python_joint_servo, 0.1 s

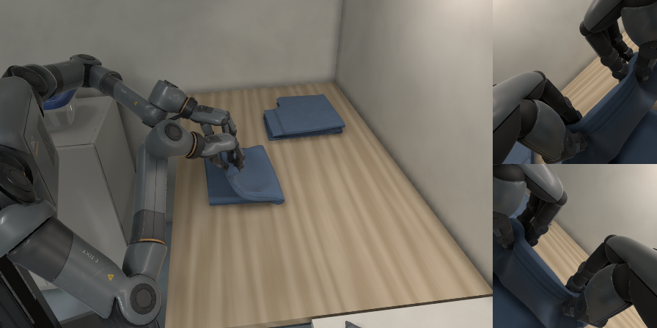R joints 28 28 -48 125 -6 -83 55, 543 -18 130, 35 5 -94, 93 13 35, 3, tips 15 31 124, 24 50 125, 6 51 126, -13 48 122. L joints 44 70 -60 129 23 -43 61, 565 83 127, 31 -17 -94, -81 47 -35, 3, tips 16 -32 124, 24 -52 125, 6 -50 126, -13 -48 121. Torso joints 570. Base. Camera 304 -788 705, 28 76 -58, 93 -37 -4
right.servo_j([0.484, 0.481, -0.833, 2.173, -0.104, -1.457, 0.968])
right.gripper.move(0.003)
right.move_thumb(0.015, 0.031, 0.124)
right.move_index(0.024, 0.050, 0.125)
right.move_middle(0.006, 0.051, 0.126)
right.move_ring(-0.013, 0.048, 0.122)
left.servo_j([0.763, 1.226, -1.044, 2.248, 0.395, -0.746, 1.060])
left.gripper.move(0.003)
left.move_thumb(0.016, -0.032, 0.124)
left.move_index(0.024, -0.052, 0.125)
left.move_middle(0.006, -0.050, 0.126)
left.move_ring(-0.013, -0.048, 0.121)
torso.move(0.570)
base.move(0.000, 0.000, 0.000)

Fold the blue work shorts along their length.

right.servo_j([0.425, 0.507, -0.900, 2.199, -0.196, -1.423, 1.022])
right.gripper.move(0.000)
right.move_thumb(0.020, 0.062, 0.112)
right.move_index(0.022, 0.033, 0.117)
right.move_middle(0.006, 0.039, 0.120)
right.move_ring(-0.012, 0.048, 0.121)
left.servo_j([0.657, 1.238, -1.033, 2.279, 0.273, -0.718, 1.108])
left.gripper.move(0.000)
left.move_thumb(0.020, -0.062, 0.112)
left.move_index(0.023, -0.034, 0.118)
left.move_middle(0.006, -0.039, 0.120)
left.move_ring(-0.012, -0.048, 0.121)
torso.move(0.571)
